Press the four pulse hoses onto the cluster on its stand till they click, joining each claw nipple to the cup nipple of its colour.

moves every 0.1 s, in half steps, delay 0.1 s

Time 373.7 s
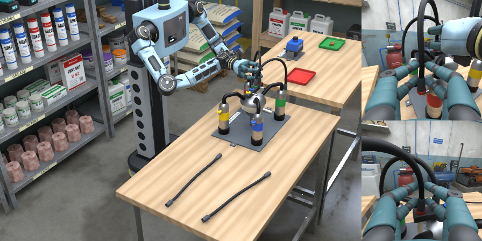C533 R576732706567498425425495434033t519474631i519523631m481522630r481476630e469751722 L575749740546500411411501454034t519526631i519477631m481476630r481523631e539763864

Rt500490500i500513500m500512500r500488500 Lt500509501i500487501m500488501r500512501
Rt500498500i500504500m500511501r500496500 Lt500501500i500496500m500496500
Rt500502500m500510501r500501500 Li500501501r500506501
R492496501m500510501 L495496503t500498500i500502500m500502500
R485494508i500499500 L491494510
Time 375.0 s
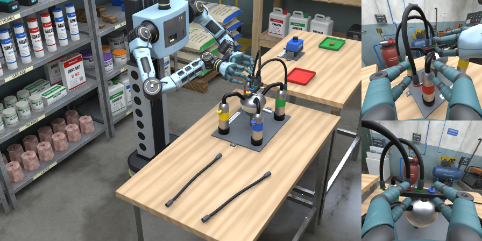C533 R558738703578518439444477421045t519470631i519530631m481531631r481470631e444746707 L565743744536519409407511466044t519530631i519470631m481470631r481530631e555749868

R417498448499458555500m500499500 L410486472554528497500e559436418
R425488452499458555500 L406488470554528497500e545440404
R431482458499460555500 L406490470554528497500
R438478464499460555500 L409494470554528497500
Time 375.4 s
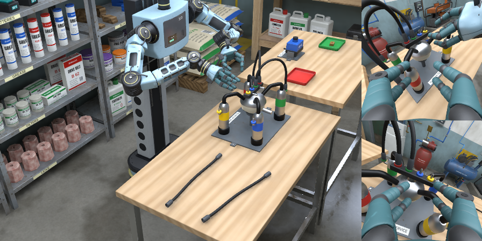C533 R543739694580545461478461411044t519470631i519530631m481530631r481470631e427728697 L548742739522549416403522488044t519530631i519470631m481470631r481530631e563739853

R447478472500460554500 L415498473552528498500
R456480480500460554500 L423500475552528498500
R467488489502460552500 L438502480549528498500
R477496499502462549500 L451504486548526497500
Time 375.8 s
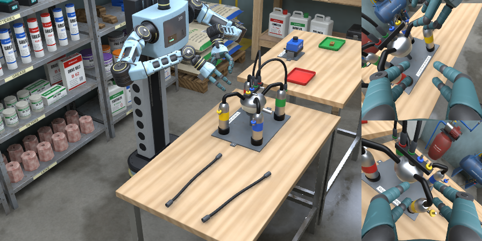C533 R536737691571566475507459409044t519470631i519530631m481530631r481470631e424717694 L536742735512570429403524508044t519530631i519470631m481470631r481530631e563731834

R486502507500468540500 L468504491538520499500
R494504510499476528500 L481504497528514498500
R498502509498486517500
L496500502506504500500
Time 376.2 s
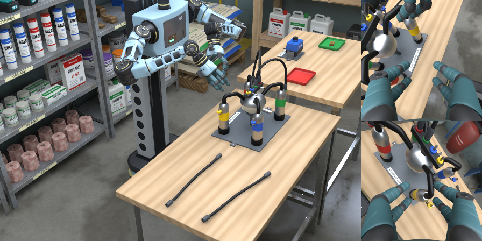C533 R533738691557581488533463413044t519470631i519530631m481530631r481470631e429717693 L531743733505584446405522524044t519530631i519470631m481470631r481530631e562726826

hold
hold
R499498501
hold
hold
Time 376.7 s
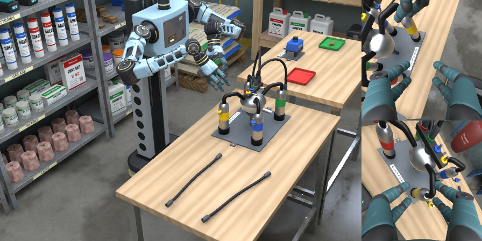C533 R533737691556582488534464413044t519470631i519530631m481530631r481470631e430717693 L530743733505584446406521525044t519530631i519470631m481470631r481530631e561725825

hold
R500498506 L500498506
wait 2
R500498503 L500500503
hold
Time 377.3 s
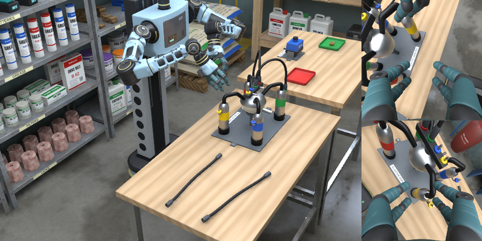C533 R533737692556582488534464413044t519470631i519530631m481530631r481470631e430717693 L531743733505584446406521525044t519530631i519470631m481470631r481530631e562726825

hold
B501498500
B503493500
B505484500
B508475500
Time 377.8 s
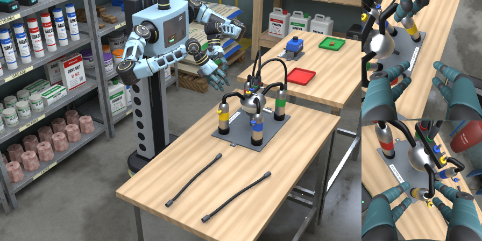C533 R533737689556582487534463413044t519470631i519530631m481530631r481470631e430717690 L530743731504584446406521525044t519530631i519470631m481470631r481530631e561726822

B512467499
B515460499
B517453499
B518447500
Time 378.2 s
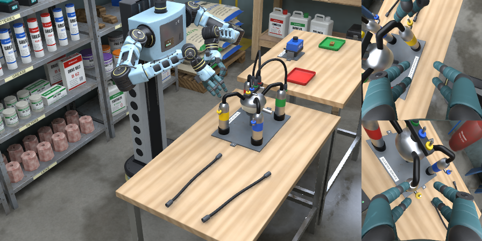C533 R528737672556582488534464413044t519470631i519530631m481530631r481470631e425717674 L526744714504584446406521525044t519530631i519470631m481470631r481530631e556726806

B520442499
B522439499
B523436499
B524433499
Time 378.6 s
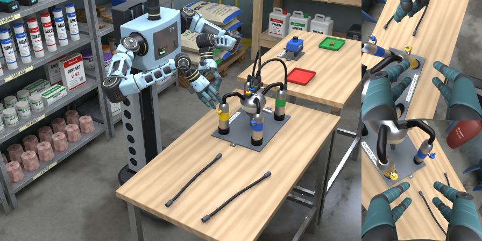C533 R521737647556582488534464413044t519470631i519530631m481530631r481470631e418717649 L518743688504584446406521526044t519530631i519470631m481470631r481530631e549726780

B524432499
B524433499
B523435499
B522437499
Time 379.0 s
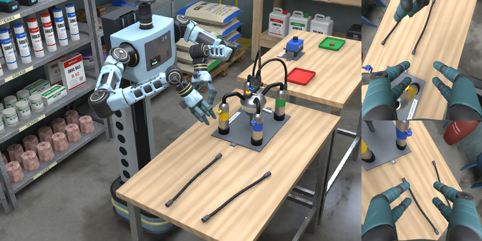C533 R511737614556582487533464413044t519470631i519530631m481530631r481470631e409717620 L509744656504584446406521526044t519530631i519470631m481470631r481530631e541726752

L500498506 B521441499
B519446499
B517452499
B515458500
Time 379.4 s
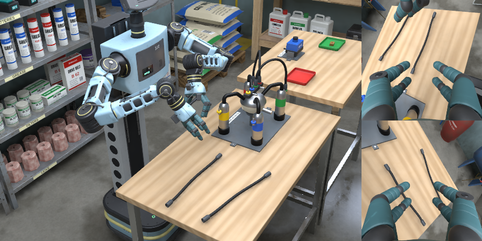C533 R505738594556582487533464413044t519470631i519530631m481530631r481470631e403717597 L503744636504584446406521526044t519530631i519470631m481470631r481530631e535726728

B513465500
B510473500
B506481499
B503490500
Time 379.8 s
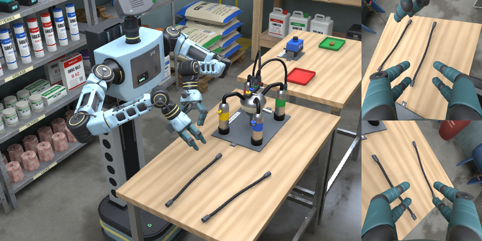C533 R502738582556582487533464413044t519470631i519530631m481530631r481470631e399717585 L500744623504584446406521526044t519530631i519470631m481470631r481530631e532726716

hold
hold
hold
hold
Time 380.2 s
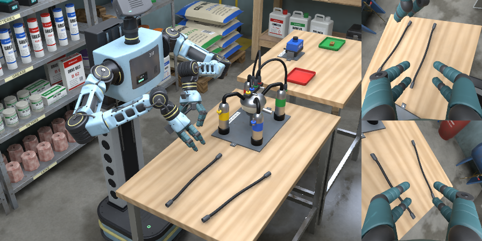C533 R502737582556582487533464413044t519470631i519530631m481530631r481470631e399717584 L500743624504584446406521526044t519530631i519470631m481470631r481530631e531726715

hold
hold
hold
hold
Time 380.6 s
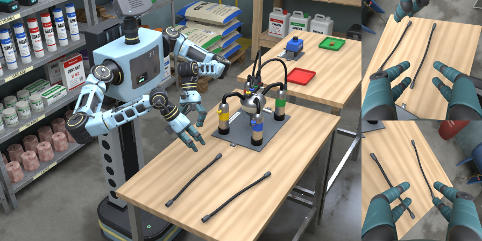C533 R502737581556582487533464413044t519470631i519530631m481530631r481470631e399717584 L499743623504584446406521526044t519530631i519470631m481470631r481530631e531726715

hold
hold
hold
R493504499500496506500 L506508500503502500500
R484510497499490513500 L514518496506504500500
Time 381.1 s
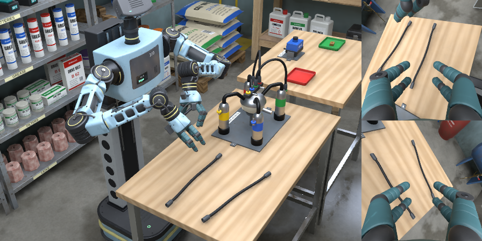C533 R501738581555583488535464413044t519470631i519530631m481530631r481470631e399717584 L500744623504584447406521527044t519530631i519470631m481470631r481530631e531726715

R472526486499482523500 L529532494514508499500
R462542477498476533500 L544544496525512498500
R454560467498470541500 L558554506535518496500
R451572462500466545500 L568560517542520497500
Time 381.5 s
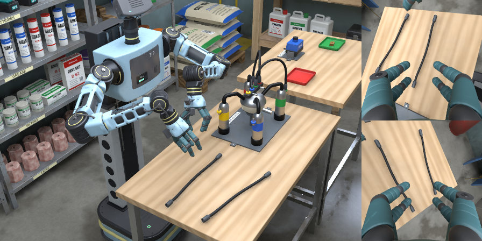C533 R495746577540591494553472420044t519470631i519530631m481530631r481470631e399717584 L507752623501592460409517537044t519530631i519470631m481470631r481530631e531725714

R452582460499464547500 L575562527545522497500
R455586466499464547500 L577562531546524496500
R460586476499466547500 L574560531545524494500
R468582485498468544500 L568558528542522495500
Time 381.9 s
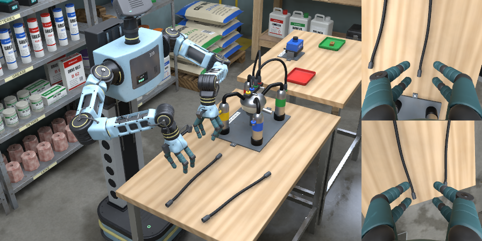C533 R487761571515599500573489433044t519470631i519530631m481530631r481470631e404719584 L520763628499599486415507552044t519530631i519470631m481470631r481530631e530722711

R477566496498476536500 L555546522534516498500
R483548504499482526500 L539534516525512498500
R491526508498490514500 L520518510
hold
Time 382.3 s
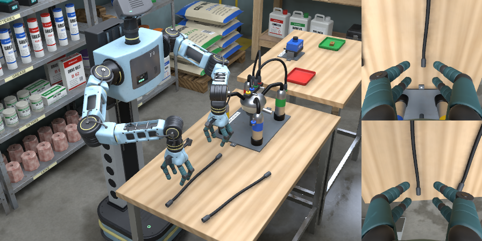C533 R484769571500600500581500441044t519470631i519530631m481530631r481470631e409722585 L527769630499600500419499559044t519530631i519470631m481470631r481530631e528721707

R499502504 L502500504
hold
hold
hold
R493510499t500504500i500495500m500495500r500504500 L494512498t500495500i500505500m500504500r500495500
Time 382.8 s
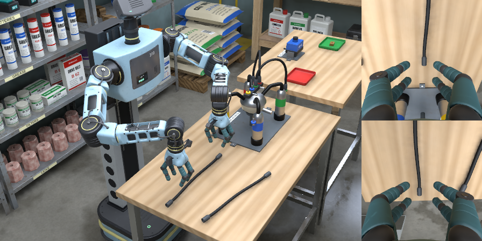C533 R484769571500600500581500441044t519470631i519530631m481530631r481470631e409722585 L527769630500600500419500559044t519530631i519470631m481470631r481530631e527721707

R486526495 L487528494
R478552489t500504500m500495500r500504500 L478554489t500495500m500504500r500495500
R474572487i500499500m500499500r500501500 L474572487500500497500t500499500i500501500m500501500r500499500
R478580489t500510498i500485496m500484496r500515496 L477580490t500492498i500513497m500513497r500487497
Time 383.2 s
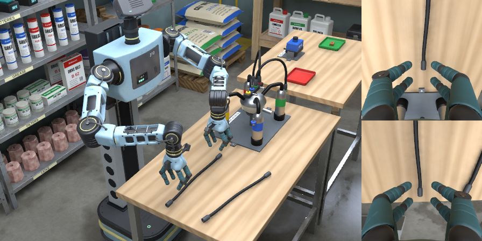C533 R481778569500600500581500441036t519474631i519526631m481526631r481474631e406724585 L523778628500600500419500559035t519525631i519474631m481474631r481526631e525724705

R484576494t500503500i500497500m500498500r500503500 L486576495t500499500i500503500m500503500r500498500
R493562499t500511497i500482494m500481494r500518495 L493564499t500491498i500513497m500513497r500487497
R497550503t500497502i500504502m500505502r500496502 L497552503t500503501i500496501m500497501r500504501
R500536503t500497501m500505501 L500536503i500496501r500504501e493508496
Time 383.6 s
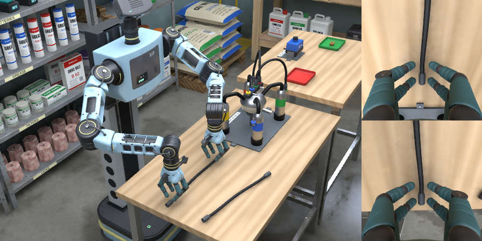C533 R479788568500600500581500441016t519482629i519514628m481514628r481485628e405727587 L522788627501600500419500559020t519519630i519483629m481483629r481517629e522729704

R500524503i500509503 L499526504
R500514503r500495501 Lm500496501
hold
L500500503
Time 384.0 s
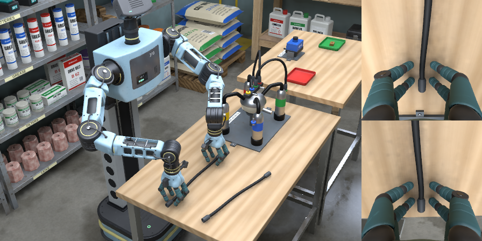C533 R479792568500600500581500441029t519477631i519522631m481523631r481477631e405728587 L522792627501600500419501559031t519523631i519477631m481477631r481523631e521729704

hold
R499500501500502500500i500501500
hold
Ri500502500
hold
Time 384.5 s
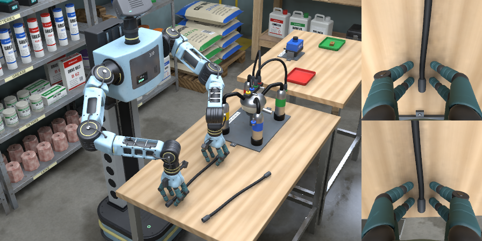C533 R479792568500600500580500441030t519477631i519523631m481523631r481477631e405728587 L522792627501600500419501559031t519524631i519477631m481477631r481523631e521729704

Rt500504500i500496500m500496500r500504500 Lt500495500i500504500m500504500r500495500
hold
Rt500504500r500504500 Li500504500m500504500
Rt500504500i500496500m500496500r500504500 Lt500495500i500504500m500504500r500495500
Rt500504500i500496500m500496500r500504500 Lt500495500i500504500m500504500r500495500
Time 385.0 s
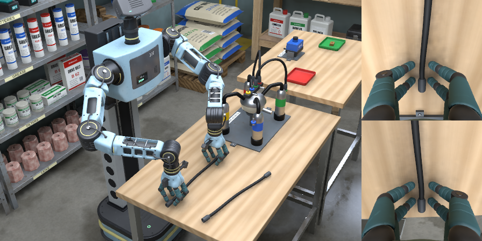C533 R479792568500600500580500441023t519480631i519520631m481519631r481480631e405728587 L522792627501600500419501559023t519520631i519480631m481480631r481519631e521729704

Rt500504500i500496500r500504500 Lt500495500i500504500m500504500
Rt500504500i500496500m500496500r500504500 Lt500495500i500504500m500504500r500495500
Rt500504500i500496500m500496500r500504500 Lt500495500i500504500m500504500r500495500
Rt500504500i500496500r500504500 Lt500495500i500504500m500499500r500501500
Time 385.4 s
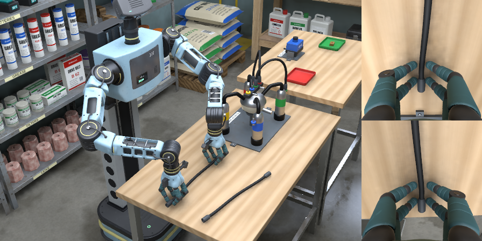C533 R479792568500600500580500441015t519485631i519516631m481515631r481484631e405728587 L522792627501600500419501559013t519514631i519485631m481484631r481515631e521729704

Rt500504500i500496500m500501500r500499500 Lt500495500i500504500m500499500r500501500
Rt500505500i500496500r500499500 Lt500495500i500505500
Rt500505500i500495500 Lt500494500
Rt500506500 Lt500493499i500506500
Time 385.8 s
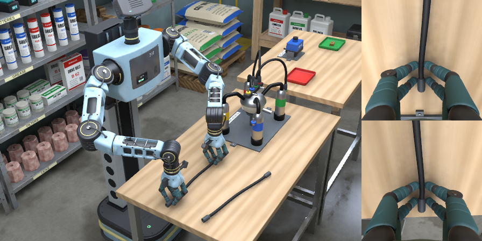C533 R479791568500600500580500441009t519488631i519513631m481516631r481483631e405728587 L522791627501600500419501559009t519511632i519486632m481483631r481516631e521729704

Rt500507499i500494499 Lt500496498i500504498m500502499r500497499
Rt500510496i500486494m500489496r500512496 Lt500480489i500529484m500527487r500472486
R501502501t500527484i500462475m500464479r500537478 Lt500465475i500547461m500546465r500454464
Rt500538469i500449450m500451456r500550455 Lt500458463i500553440m500552446r500449444
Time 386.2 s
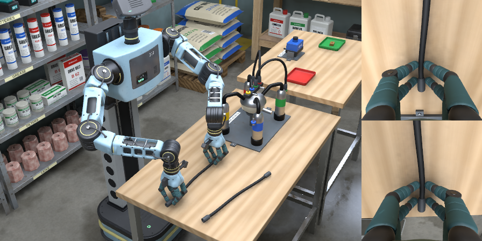C533 R479791568500600500581500441008t519489632i519513632m481514630r481486631e405728587 L522791627501600500419501559007t519510632i519487632m481486630r481513631e521729704

Rt500542464i500447440m500450447r500550446 Lr500450445
R503494500500500497500r500550446 L503494500497498500500
R507484498500502494500e498490496 L505480497494496500500i500552441
R520462496502510486500i500448441 L515456492484490500500
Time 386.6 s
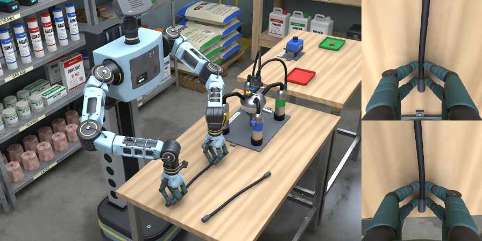C533 R480791568501600500580499441006t519490632i519512631m481512630r481487630e405728587 L523791627500600499419501558006t519510632i519488631m481487630r481512630e522729704

R532440497507518474500 L526426491474484499500
R547420504509524463500 L539402495462478498500
R559412515511528454500 L551388503453474499500
R571408525511532451500 L557382511449470500500e556484584
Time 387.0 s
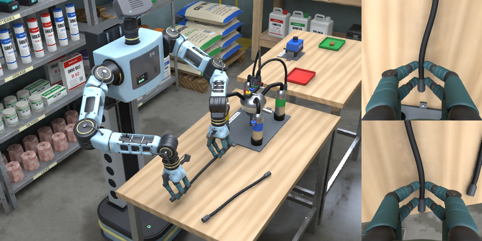C533 R487780568519598503572488431006t519490632i519512631m481512630r481487630e402725586 L529777625503598481413512547006t519510632i519488631m481487630r481512630e529727713

R579408535512532450500 L565382517449470500500
R585408543514532451500 L569382524450470499500
R586410547513530452500 L571386528450472499500
R588412551513530452500 L573390532450472499500
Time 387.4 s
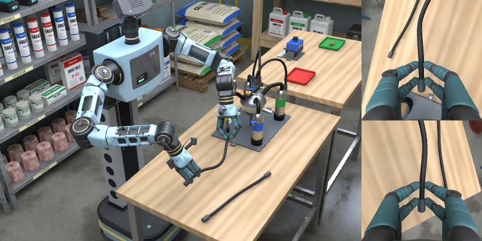C533 R501764574546588504552476418006t519490632i519512631m481512630r481487630e401724586 L540757628509588454406523526006t519510632i519488631m481487630r481512630e537725728

R591414554511530451500 L574394534450472499500
R591418557512532450500 L574398534450470499500
R590422555512532447500 L571402531449470500500
R586430554512532447500 L570410527448468499500
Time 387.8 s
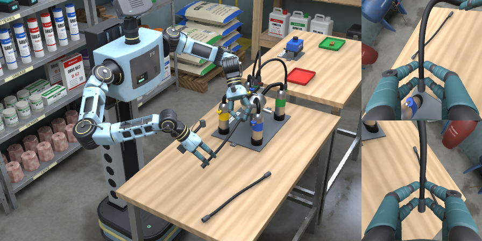C533 R517750582569572498528471409006t519490632i519512631m481512630r481487630e404727587 L553739632519572433404528503006t519510632i519488631m481487630r481512630e540725741

R581438547512532450500e533530511 L562420520449470497500e499508555
R569448540510528455500 L553436515456474498500
R553462528508520467500 L540452509466480499500
R534476516506512478500 L524470506479488500500
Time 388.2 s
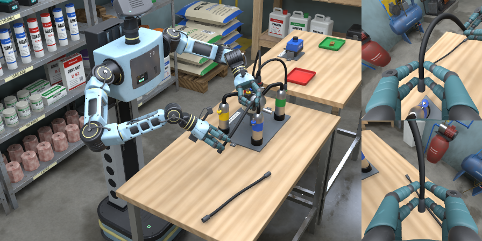C533 R530740589585552490505473404006t519490632i519512631m481512630r481487630e410731588 L563727635531553421405526481006t519510632i519488631m481487630r481512630e539727749

R516488506502506489500 L511484502
L501492501496498499500
R499498501
L499498501
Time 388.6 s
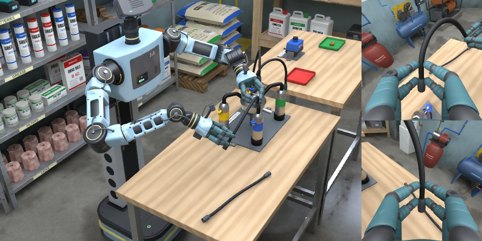C533 R533739589587548488501474404006t519490632i519512631m481512630r481487630e411733589 L565725635533549419406525477006t519510632i519488631m481487630r481512630e539727750

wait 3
L497500500
R497500500 L496500499
hold
hold
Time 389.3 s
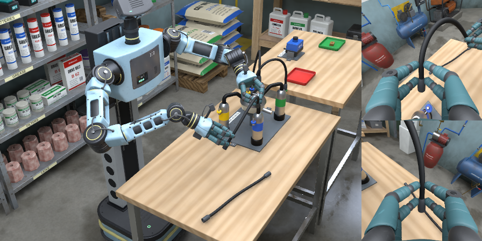C533 R532739589587548488501474404006t519490632i519512631m481512630r481487630e411733589 L564725634533549419406525477006t519510632i519488631m481487630r481512630e539727750

hold
hold
B499498503
B497491513
B493481529
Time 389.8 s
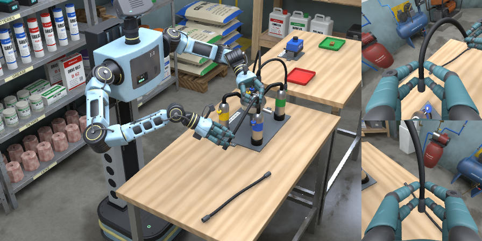C533 R533739590587548488502474404006t519490632i519512631m481512630r481487630e411733588 L565725635533549419406525476006t519510632i519488631m481487630r481512630e538727750

B490471544
B487462556
B485455566
B484451573
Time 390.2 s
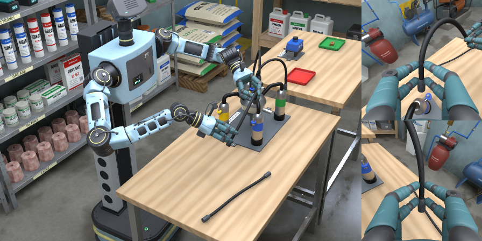C533 R537739597588548500514473405006t519490632i519512631m481512630r481487630e417733578 L562725646544549424410525464006t519510632i519488631m481487630r481512630e518727757

B483449576
B484449575
R499500501 B484452572
B486457565
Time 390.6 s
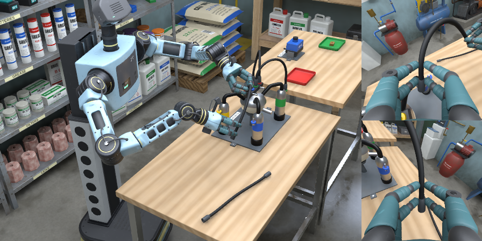C533 R541739611585548521537474411006t519490632i519512631m481512630r481487630e429733566 L554725664561549437421525444006t519510632i519488631m481487630r481512630e489727762

B488463556
B490471543
B493481529
hold
